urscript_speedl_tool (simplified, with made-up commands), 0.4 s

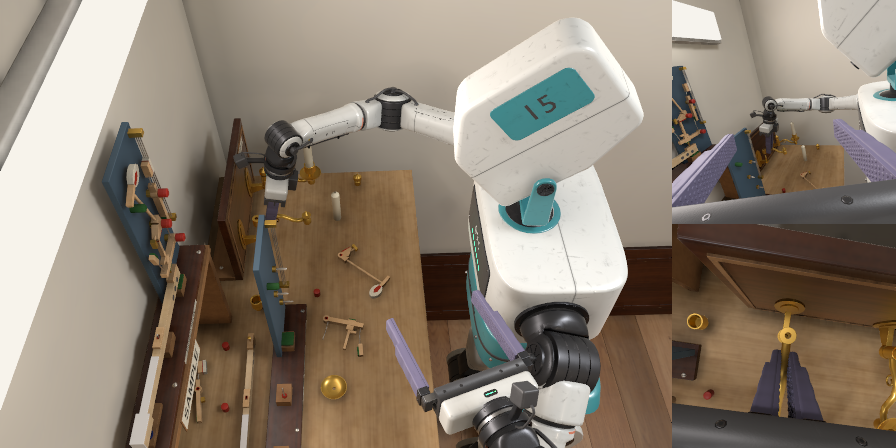R -225 1141 974, -24 97 0, 0 0 100, 9. L 99 809 492, -35 7 93, 94 5 35, 128. Base. Camera 1275, -5 77 64, 100 6 0

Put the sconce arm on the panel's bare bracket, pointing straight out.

right: speedl(in_tool([-0.009, -0.003, 0.038, 0.00, 0.00, 0.00]), a=5)
right: rq_move(255)
left: speedl(in_tool([0.000, 0.000, 0.000, 0.00, 0.00, 0.00]), a=5)
left: rq_move(0)
set_base([0.000, 0.000, 0.000])
